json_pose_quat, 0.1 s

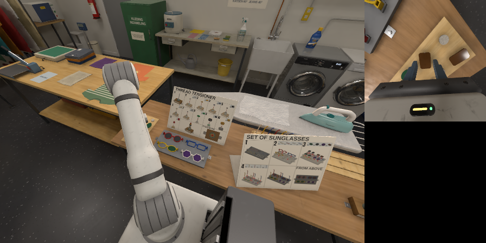R 443 -416 892, 0 0 -100, 71 70 0, 40. Base. Head -69 46. Camera -48 75 1634, 25 -65 -72, -93 -36 0
{"arm": {"position": [0.443, -0.416, 0.892], "rotation": [0.001, -0.384, -0.923, -0.002], "gripper": 0.040}, "base": [0.000, 0.000, 0.000], "head": [-1.204, 0.803]}

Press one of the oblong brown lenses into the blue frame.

{"arm": {"position": [0.443, -0.416, 0.878]}}
